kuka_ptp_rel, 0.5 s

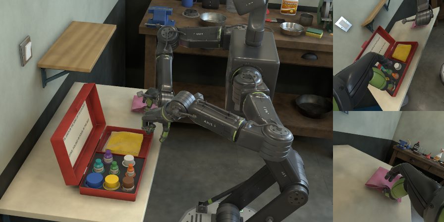R joints 87 4 -126 99 -115 115 8, 437 -138 873, 39 -31 -87, 10 -92 37, 27, tips 15 26 124, 24 68 125, 6 68 125, -10 40 66, -21 40 59. L joints 86 105 -78 130 107 -55 -16, 338 339 1054, 8 -6 -100, -78 62 -10, 40, tips 15 -19 124, 23 -74 125, 6 -75 125, -10 -40 66, -21 -39 60. Torso joints 439. Base. Camera 210 1626 1965, 6 -84 -53, -99 -10 5

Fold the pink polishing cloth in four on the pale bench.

R: PTP_REL {A1 0.09, A2 -0.61, A3 0.43, A4 -0.45, A5 0.51, A6 0.42, A7 -0.20}
R: GRIP(41.8)
R: SET_thumb({thumb_x -0.2, thumb_y -7.1, thumb_z -0.1})
R: SET_index({index_x 0.0, index_y 6.8, index_z 0.0})
R: SET_middle({middle_x 0.1, middle_y 7.6, middle_z 0.1})
R: SET_little({little_x -0.1, little_y -1.1, little_z 1.1})
L: GRIP(40.4)
